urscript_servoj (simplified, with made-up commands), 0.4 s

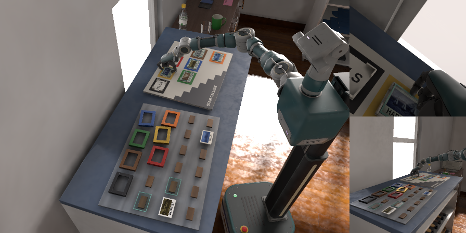R joints 54 79 -70 63 84 -38 13, 516 -644 20, -1 1 -100, 90 -44 -2, 32, tips 15 15 111, 15 78 111, 6 45 65, -10 42 58, -21 41 53. Torso joints 712. Base. Camera 636 698 1144, -8 -65 -75, -99 11 1
servoj([0.9495, 1.3844, -1.2285, 1.0942, 1.4674, -0.6564, 0.2191])
rq_move(170)
set_thumb([0.015, 0.015, 0.111])
set_index([0.015, 0.078, 0.111])
set_middle([0.006, 0.045, 0.065])
set_ring([-0.010, 0.042, 0.058])
set_little([-0.021, 0.041, 0.053])
set_torso([0.712])
set_base([0.000, 0.000, 0.0000])

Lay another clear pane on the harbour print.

servoj([0.9549, 1.3921, -1.2241, 1.1058, 1.4612, -0.6651, 0.2249])
rq_move(161)
set_thumb([0.015, 0.012, 0.115])
set_index([0.015, 0.081, 0.116])
set_middle([0.006, 0.044, 0.066])
set_ring([-0.010, 0.042, 0.059])
